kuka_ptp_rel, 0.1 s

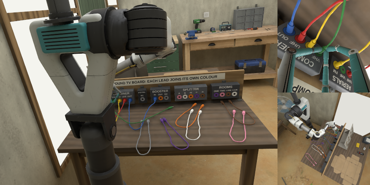R joints 76 1 -114 92 43 -66 -1, 568 199 67, 45 12 -89, -33 94 -4, 9, tips 0 -12 197, 11 7 198, 2 7 196. Torso joints 483. Base. Camera -497 -338 616, 87 29 -40, 27 -96 -11

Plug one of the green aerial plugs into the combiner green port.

GRIP(0.0)
SET_thumb({thumb_x 0.0, thumb_y -13.0, thumb_z 4.0})
SET_index({index_x 15.0, index_y 10.0, index_z 7.0})
SET_middle({middle_x -10.0, middle_y 10.0, middle_z 7.0})
